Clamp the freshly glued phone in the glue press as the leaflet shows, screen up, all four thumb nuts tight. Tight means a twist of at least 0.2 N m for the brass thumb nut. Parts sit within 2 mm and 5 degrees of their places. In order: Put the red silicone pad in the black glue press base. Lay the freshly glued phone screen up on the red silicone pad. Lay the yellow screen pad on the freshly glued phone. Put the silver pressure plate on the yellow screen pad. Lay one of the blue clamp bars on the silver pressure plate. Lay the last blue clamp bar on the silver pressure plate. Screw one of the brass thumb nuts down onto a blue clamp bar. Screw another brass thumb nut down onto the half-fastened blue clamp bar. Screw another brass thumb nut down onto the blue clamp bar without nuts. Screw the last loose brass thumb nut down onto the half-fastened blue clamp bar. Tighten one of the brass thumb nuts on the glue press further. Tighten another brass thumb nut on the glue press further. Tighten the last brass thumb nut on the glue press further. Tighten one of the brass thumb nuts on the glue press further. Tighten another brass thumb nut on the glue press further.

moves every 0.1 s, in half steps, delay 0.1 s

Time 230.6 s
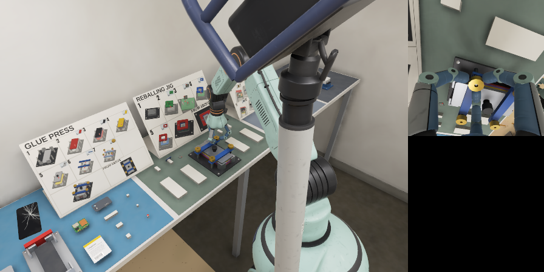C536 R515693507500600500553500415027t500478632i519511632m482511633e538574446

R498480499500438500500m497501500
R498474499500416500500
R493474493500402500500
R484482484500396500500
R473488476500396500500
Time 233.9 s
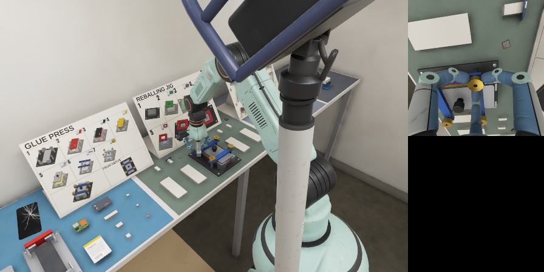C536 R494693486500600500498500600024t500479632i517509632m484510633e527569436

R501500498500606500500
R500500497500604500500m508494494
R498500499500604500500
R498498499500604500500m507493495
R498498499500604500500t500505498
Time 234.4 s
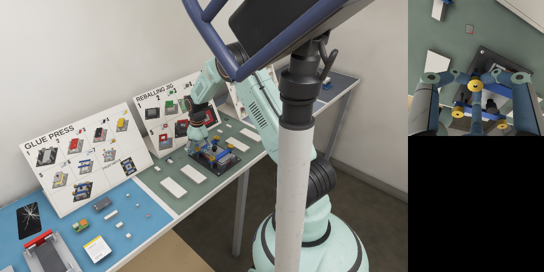C536 R494694486500600500583500556021t500481631i516508632m486510632e527569436

R498500499501604498500
R498498499501604498500t500504498i494497496m505494496
R497498500500604500500t500501499i498499499m502498499
R497500500500598500500t500499500i501500500m499501500
R497500500501560498500t500497500i502501500m498501500
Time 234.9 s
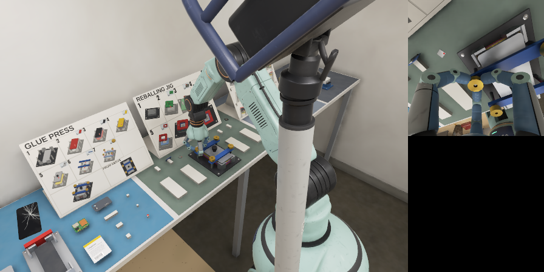C536 R494693486500600500593500462021t500481631i516509632m485511632e527569436

R499500502501522498500
hold
R500500500
R500498500500494500500t500498500i502502500m497500499
R500492500500474500500
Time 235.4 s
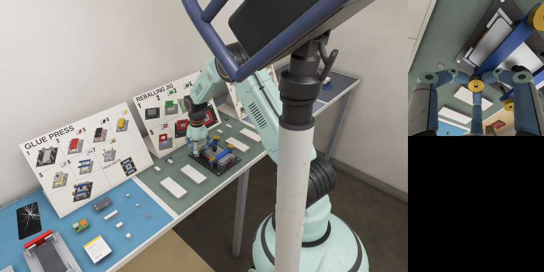C536 R494693486501600500579500438026t500478631i518510632m483513632e527569436

R500484500499450502500
R501476498499426502500i502501500m498501500
R502472497500406500500t500499501m498500501
R509478491500396500500m498500501
R516486484500396500500t500499501i501501501
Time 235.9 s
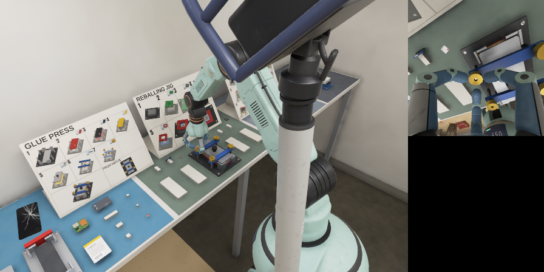C536 R494689486500600500599500488032t500476632i521512632m480513632e528566433

R522492476500394500500
R524496473498394499500
R527500472498392499500
R527500472499394502500
R527500472497394500500
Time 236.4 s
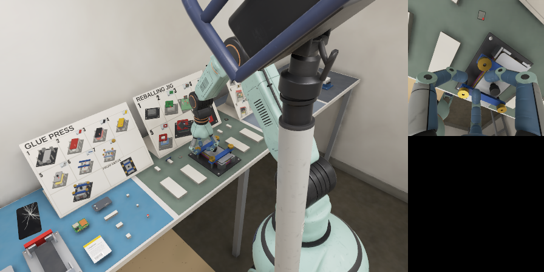C536 R500687480500600500563500578034t500475633i522512633m479513632e532561429

R527500472498394499500
R525500471500394500500
R524500473500394500500
R522508476498394499500
R516514484498394499500
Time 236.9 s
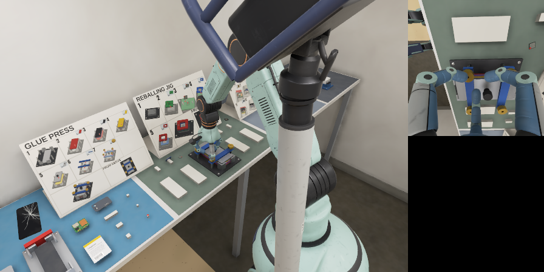C536 R507687472500600500468500595034t500475633i522512633m479513632e535557425

R509522491500398500500
R502526497500404500500
R501522498498424499500
R500516500500448500500
R500508500500474500500
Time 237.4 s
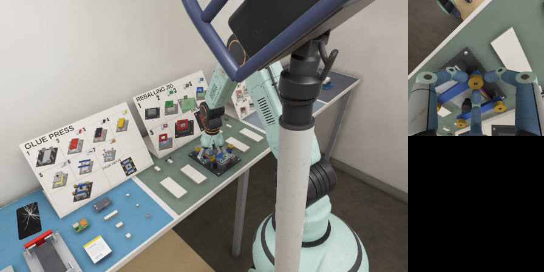C536 R510692470500600500406500535034t500475633i522512633m479513632e534559427

R501502498500492500500
R500500500
hold
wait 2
Rt500506500i495498500m504497500
R499502502500506500500
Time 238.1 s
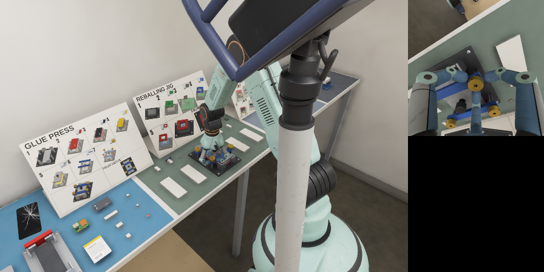C536 R510693470500600500403500524034t500475633i522512633m479513632e534559428

R499502502500544500500i495497500m504497500
R500500500500586500500t500498500i495497500m504498500
R500500500500604500500t500498500i495497500m504498500
R500500500500606500500t500500499i499499499m501499499
R500500500500606500500t500504498i496498497m504497497
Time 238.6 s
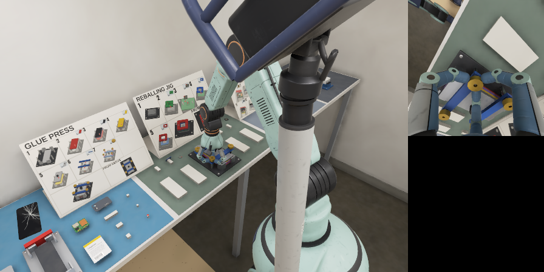C536 R509693470500600500428500569024t500478633i516509634m483510633e534559428

R502500501500606500500t500507497i492497494m507495494
R503500500500606500500t500507496i489495493m510494493
R501500498500608500500t500506497
R501500498500608500500
R501498498500608500500i490496494m508493494
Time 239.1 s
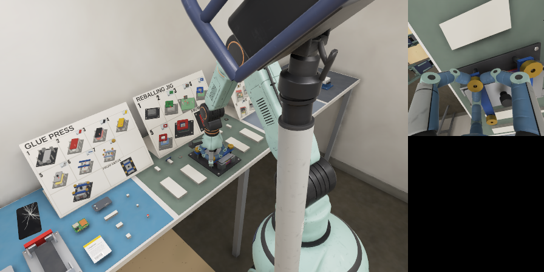C536 R509694470500600500520500598021t500481631i516508632m485510632e534559428

R501498498501608498500
R501500498501606498500
R500500497502608501500
R498498499502608501500
R498498499500606500500
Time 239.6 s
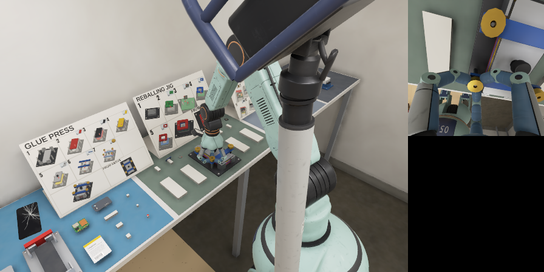C536 R510694470500600500594500535021t500481631i516508632m485510632e534559428

R498498499500606500500t500504498i492497496m507495496
R498498499501608498500t500501500i497499499m502498499
R498498499501600498500t500499500i501500500m499500500
R497500500500562500500t500497500i502501500m497501500
R497500500
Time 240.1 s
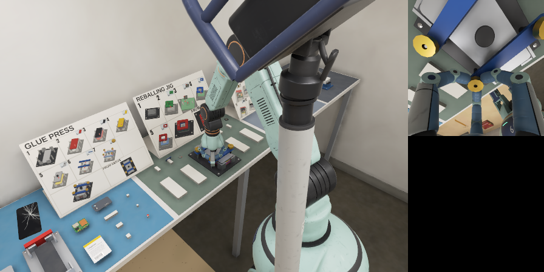C536 R510693470500600500581500441023t500481632i517508633m484511633e534559428

hold
Ri500501499
R500500500500496500500t500498500i503503499m498501500
R500494500500474500500t500497500i503504499m497501500
R500486500500446500500t500497501
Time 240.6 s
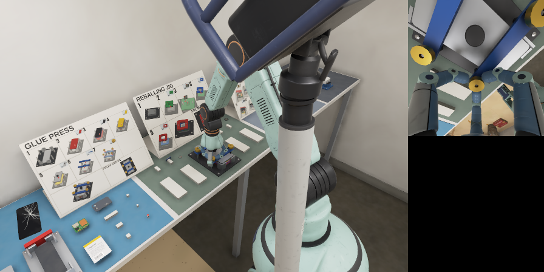C536 R509693470500600500576500435028t500478632i519510633m482512632e534559428

R500478500500418500500
R502474501500396500500m499500500
R507478505500388500500
R512482511500386500500
R519488518500386500500i500500501
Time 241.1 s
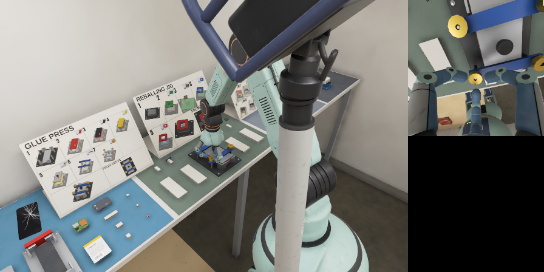C536 R510688470500600500600500508034t500475633i522513632m479513632e536556425

R524496524500386500500
R529500528500386500500
R531500529498388499500
R532500527498386499500
R530500526500386500500
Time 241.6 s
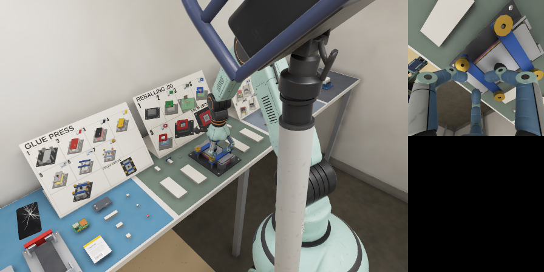C536 R517687477500600500540500592034t500475633i522513633m479513633e539557428

R529500528500386500500
R529500528500386500500
R531502529500386500500
R531500529500386500500
R528500527500384500500
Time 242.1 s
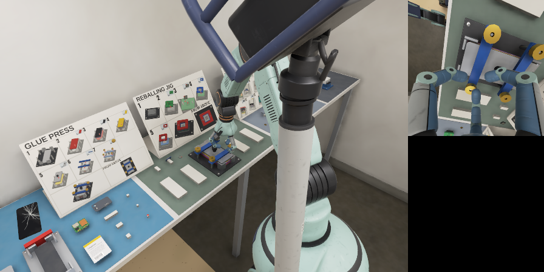C536 R525687485500600500439500579034t500475633i522513633m479513633e543558432

R526504523500386500500
R519512518500386500500
R512518511500386500500
R507522505500390500500
R502524501501396498500
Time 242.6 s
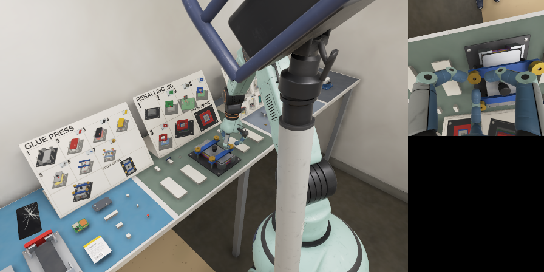C536 R531689490500600499402500483034t500475633i522513633m479513633e545561436

R500520500503416500500
R498514499500442500500
R500508500500470500500
R500502500
hold
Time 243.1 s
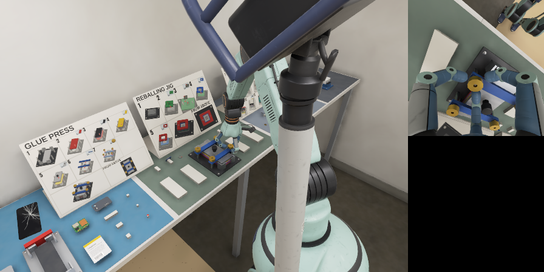C536 R531694491500600500433500426034t500475633i522513633m479513633e544563439

R500500500500500500500
R500500500
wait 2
Rt500505500i495497500m504497500
hold
Ri495497500m504497500
R499500502500508500500t500503500i495497499m504498500
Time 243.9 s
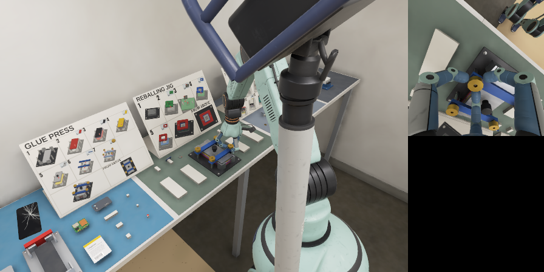C536 R531693491500600500434500425028t500478633i519511633m481511633e544563439

R499500502500546500500t500503500i495497500m504498500
R500500500500586500500t500499500i498499499m501500500
R500500500500604500500t500505496i490495493m508494494
R502502501500602500500t500512491i483491486m516489486
R502500501500564500500t500516488i479488481m521486481
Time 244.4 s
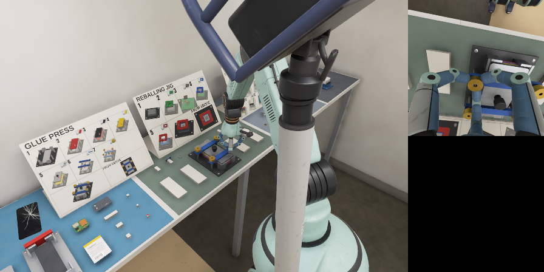C536 R531693491500600500405500470022t500480633i516509633m484510633e544563439

Rt500515490i480489483m519486483
Rt500514491i481489484
Rm518486484
R502498501500508500500
R502498501500550500500
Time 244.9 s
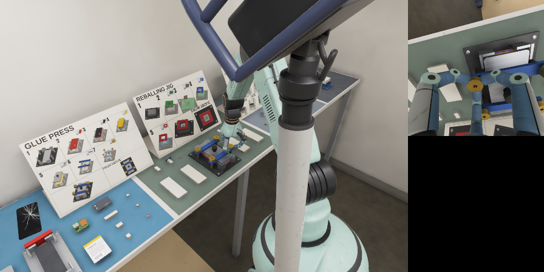C536 R531694491500600500400500498019t500481631i514508631m486510631e544563439

R502496501502592501500
R502496501502612501500
R503498500500608500500
R501498498500570500500
R501496498500526500500i481489485m517485484
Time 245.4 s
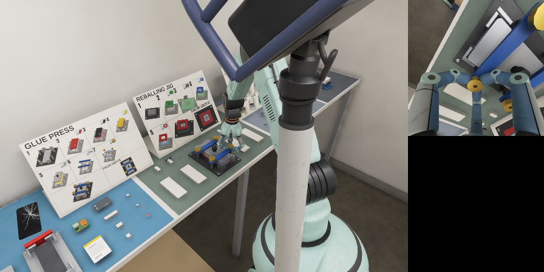C536 R531694491500600500427500568019t500481631i514508631m486510631e544563439

hold
hold
R501496498500548500500
R501498498500598500500
R501498498500616500500
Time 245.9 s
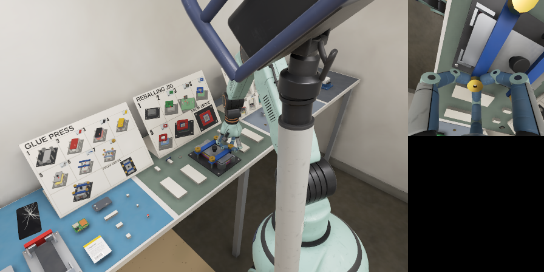C536 R531694491500600500447500585019t500481631i514508631m486509631e544563439

R501496498500608500500
R501496498500568500500
R500496497500526500500
Rm517484484
hold
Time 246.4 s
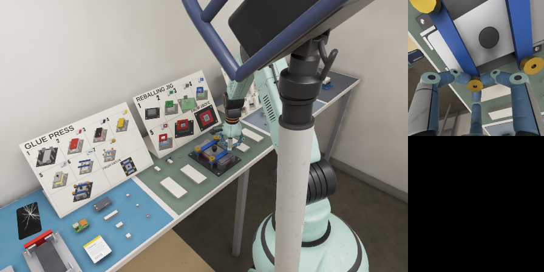C536 R531694491500600499518501598019t500481631i514508631m486509631e544564439

R500496497503508500500
R500496497503548500500
R500496497500592500500
R500498497500614500500
R500498497500610500500
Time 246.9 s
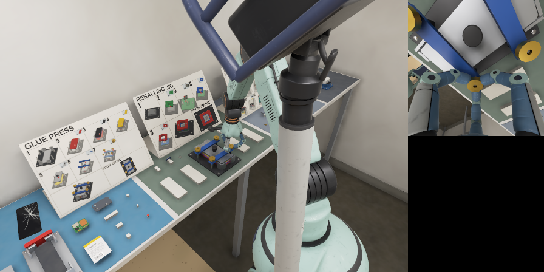C536 R531694491500600500552500585019t500481631i514508631m485509631e544564439

R500496497500570500500
hold
hold
Rt500515490i482489486m517484483
R497496498501508498500
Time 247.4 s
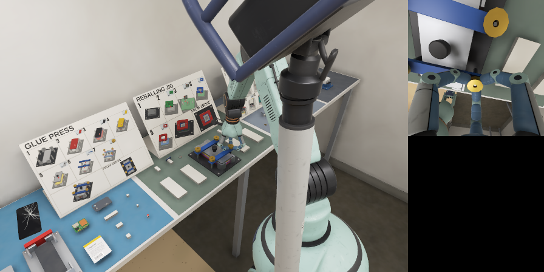C536 R531694491500600500588500548019t500481631i514508631m485509631e544564439

R497496498501550498500
R497496498500594500500
R497496498500614500500
R498498499500610500500i481491486m515481483
R499498502501570498500t500515489i478494485m514480483
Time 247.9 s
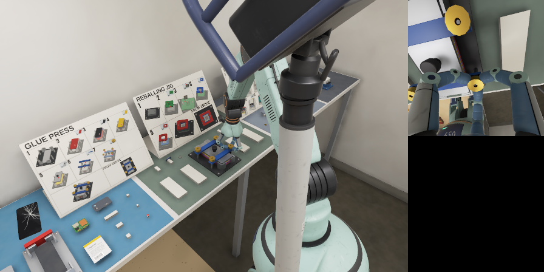C536 R531694491500600500600500492020t500481631i517505632m488512631e544563439

R500498500501526498500t500514490i477497485
R498498499500506500500
Rt500513491i477500485m514480483
hold
R500498500500508500500i476501485m514479483
